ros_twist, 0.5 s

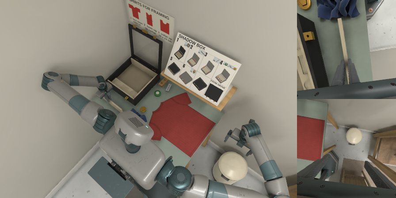R 480 -375 279, 0 0 -100, 1 -100 0, 128. L 296 593 79, 0 0 -100, -100 3 0, 11. Base. Camera -76 -301 1565, 33 37 -87, 63 -77 -9

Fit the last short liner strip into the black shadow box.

right_twist: {linear: {x: 0.000, y: -0.001, z: 0.000}, angular: {x: 0.00, y: 0.00, z: 0.00}}
right_gripper: {position: 0.128}
left_twist: {linear: {x: 0.014, y: -0.005, z: 0.169}, angular: {x: 0.01, y: 0.00, z: 0.05}}
left_gripper: {position: 0.000}
cmd_vel: {linear: {x: 0.000, y: 0.000}, angular: {z: 0.000}}
